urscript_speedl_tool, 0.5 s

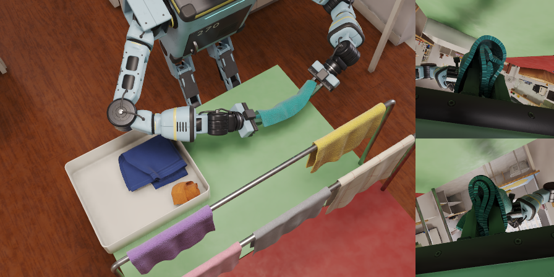R 137 1427 876, 79 48 39, -37 -14 92, 11. L 286 1431 965, -71 48 -52, 65 14 -75, 15. Base. Camera 2372, -4 87 49, 100 4 0

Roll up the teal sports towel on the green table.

speedl(in_tool([0.079, -0.024, 0.046, 0.01, 0.04, -0.02]), a=5) # right
rq_move(236) # right
speedl(in_tool([0.079, 0.023, 0.047, 0.00, 0.05, 0.04]), a=5) # left
rq_move(231) # left
set_base([0.000, 0.000, 0.000])
